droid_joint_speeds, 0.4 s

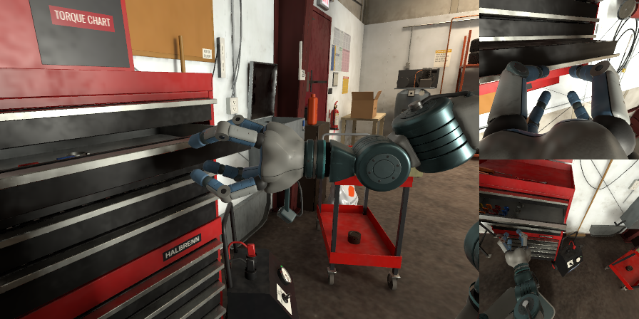R joints 66 -131 -20 141 1 -32 -44, 329 271 198, 44 90 0, -64 30 71, 56, tips 0 -38 158, 38 0 157, 0 37 157, -38 0 158. Torso joints 525. Camera -123 309 307, 95 -20 -25, -21 -98 -2

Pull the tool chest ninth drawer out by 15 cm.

done
